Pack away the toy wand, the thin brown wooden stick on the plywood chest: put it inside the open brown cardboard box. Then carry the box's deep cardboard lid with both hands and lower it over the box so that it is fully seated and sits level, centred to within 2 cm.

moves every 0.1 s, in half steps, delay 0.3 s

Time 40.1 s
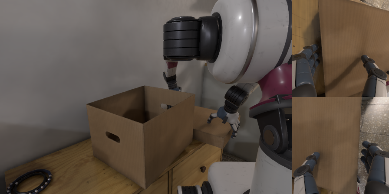C518 R598607447504588548580526446112t500434645i523564647m500564647r477564647e659514444 L557607514527595486571470436112t500566645i523436647m500436647r477436646e535508456

hold
R496500507501498501500i500496501m500496501r500496501 L504502493i500504501r500504501
Li500506502m500506501r500505502
Ri500494502m500494502r500494502 Lr500506502
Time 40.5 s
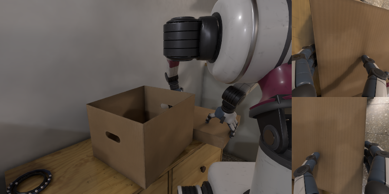C518 R597607449504588548580526446116t500434645i523567646m500567646r477567646e658514444 L559607512527595487571471436116t500566645i523433646m500433646r477433646e537504456

R497500506i500493502m500493502r500493502 L504502493i500507502m500507501r500507502
R493500510i500492502m500492502r500492502 L509502489i500508502m500508502r500508502
R488498517i500492502m500492502r500492502 L512500483497500500500r500508502
R491490517i500491502m500491502r500491502 L513494485i500509502m500509502r500509502
R495480515t500500501i500492503m500492503r500492503 L513486488496498498500i500511502m500511502r500511502
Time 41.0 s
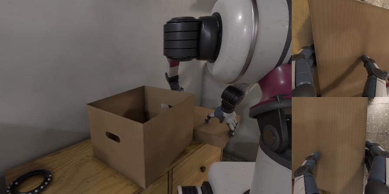C518 R596607449504588547580526446116t500434645i523568646m500568646r477568646e658514444 L560607511526596487571472436116t500566645i523432646m500432646r477432646e537503456

R505466517504494502500t500506502i500491503 L516472491496494498500i500513503m500513503r500513503
R518452522504490502500t500512503i500488503m500488503r500488503 L522458491497492497500i500514503m500514503r500514503
R537444528503484503500t500519503i500483504m500483504r500483504 L527450491497486497500i500514503m500514503r500514503
R554444534503478503500t500525502i500479504m500479504r500479504 L531448490494480497500i500515503m500515503r500515503
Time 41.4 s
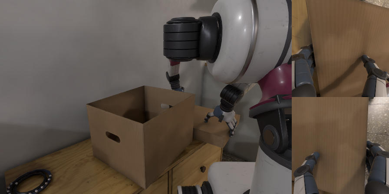C518 R596606450505588547580525445118t500434645i523570645m500570645r477570645e658513445 L560605511526596488572473436118t500566645i523430645m500431645r477431645e538500456

R564448539501474501500t500524501i500479504m500479504r500479504 L536452486494476497500i500516503m500516503
R567452542501472501500t500520501 L540456481494476497500i500517503r500516503
R569454542501472501500t500514501i500482504m500482504r500482504 L543456476494474497500m500517504r500517504
R571458540501470499500t500508500i500484503m500484503r500484503 L546458473494472497500t500497501i500510503m500510503r500509503
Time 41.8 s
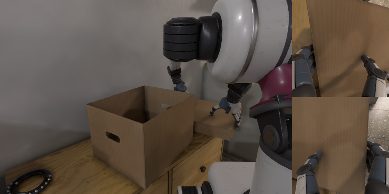C518 R604596454500588548584526453110t500442647i523570645m500570645r477570645e669502444 L563595511527596491577473442117t500566645i523432645m500432645r477432645e540489455

R571458540501468499500t500503500i500487503m500486503r500486503 L548460469494472497500t500492502
R568460538500470497500t500499500i500488503m500488503r500488503 L548462466496472498500t500486503i500512503m500512503r500511503
R558464533500472500500t500496500i500490503m500490503r500489503 L544466467496474498500t500483502i500516503m500515503r500515503
R544468527500476500500t500494499i500492502m500491502r500491502 L539472469496478496500t500482502i500518504m500518503r500517503
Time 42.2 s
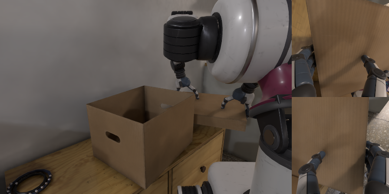C518 R618588459491588547590527467102t500449648i523569645m500569646r477569646e690488435 L568587510528596495585473455116t500566645i523432645m500432646r477432646e543478453

R528476521501482499500t500492499i500492502m500492502r500492502 L532482476496484496500r500518503
R514482515501486499500t500494499 L526488481496490498500r500517503
R501490510t500497500i500490503r500489503 L520496487497494500500t500491501i500516503m500515503r500515503
Rt500501500i500488503m500488503r500488503 Lt500494501i500514503m500513503r500513503
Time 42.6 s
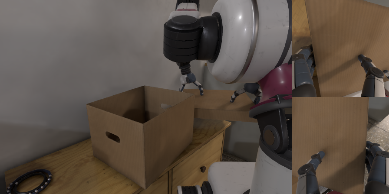C518 R633580465482587545595527485105t500447648i523569645m500570645r477570645e702477423 L575580505529596500592472472110t500558647i523430645m500430645r477430646e548467449

Rt500504501i500487504m500487504r500486504 Lt500496501i500512503m500512503r500512503
Rt500509501i500485504m500484504r500484504 Lt500499500i500511502m500511502r500510502
Rt500512501i500483504m500482504r500482504 Lt500501499i500510502m500510502r500509502
R487490504t500515501i500481504m500481504r500480504e490492504 L513496493t500504499i500509502m500509502r500508502
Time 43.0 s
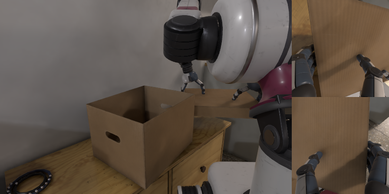C518 R637578467481588543596526490113t500441647i523572644m500572644r477572644e703473421 L577577503530595501593471478105t500554648i523432646m500432646r477432646e549465447

R489478505504496502500t500515501i500481504m500480504e486476500 L514482495500500500500t500504499m500509502e510488488
R489462505506496500500t500512501m500482504e480456494 L514462495t500505499i500509502m500509502r500508502e508476482
R490448504t500508501i500484504m500484504r500483504e475442488 L516446493501500499500t500505500e505468476
R489440505t500504500i500486503m500486503r500485503e469430485 L514440495501498499500t500503500e502464473
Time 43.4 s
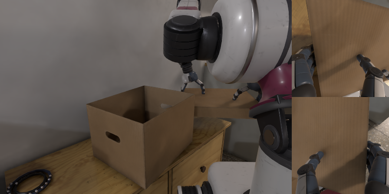C518 R637577467480588543596527490108t500445647i523571645m500571645r477571645e703473420 L577577503530595501593471478106t500555647i523431645m500431645r477431645e549465447

R489442505501496499500t500501500i500488503m500488503r500487503e467428485 L514444495t500501500r500511503e501468475
R489452502t500501500i500489503r500488503e465438489 L514454492t500497500i500513503m500512503r500512503e501478477
R489458502501496499500t500499500i500490503m500489503r500489503e465442489 L513460493t500494501i500514504m500514504r500514504e501484480
R489456502t500498500m500490503r500490503e464442488 L513458493t500492501i500516504m500515504r500515504e501484477
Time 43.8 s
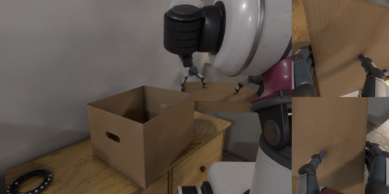C518 R637567468480587546596527491104t500448648i523568645m500569646r477569645e700461416 L577566504530595504593472477113t500559647i523428644m500429644r477429645e549458443

R489456502t500495499i500491502m500491502e464442488 L513458491t500489502i500517504m500517504r500516504e501488477
R489458502i500491502r500490502e461444487 L514462492t500489501i500517504m500517504r500517504e499492479
R489462502e459446489 L513468493i500517504m500517504e499496479
R489462502e461448490 L513470493t500490501e501500480
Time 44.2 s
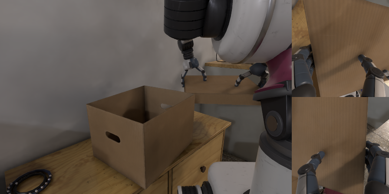C518 R637558468480586547596527491104t500448648i523569645m500569646r477570645e695448412 L577557504530595504593472477112t500558647i523429644m500429644r477429645e548453438

R487462501499496501500e462448489 L513468493t500492501e501502480
R487462501r500489503e461450490 L514470492497500500500m500515503r500515503e498506480
R487464504t500501501i500489503e461454490 L513472493t500494501i500514503m500514503r500514503e498512480
R487468504499496501500t500502501i500488503m500488503r500488504e461456493 L513478493t500495500r500513503e498522480
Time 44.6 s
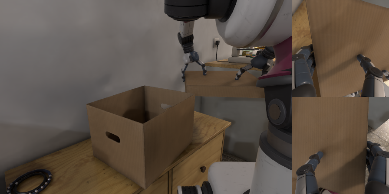C518 R637548468481586546596526491110t500443647i523570645m500571645r477571644e688437409 L577547503530595503593471478106t500555647i523431645m500431645r477431646e546451434

R487474501t500504501i500487503m500487503r500487504e461464496 L513484493497500500500t500497500i500513503m500513503r500512503e498538477
Rt500506501i500486504m500486504r500486504e467476500 L513496491t500498500i500512503m500512503e498544483
R489500502499496501500t500508501i500485504m500485504r500484504e480494505 L513510491496498498500t500499500r500511502e502534490
R487504504t500509501m500484504 Lt500501500i500511502m500511502r500510502e506516497
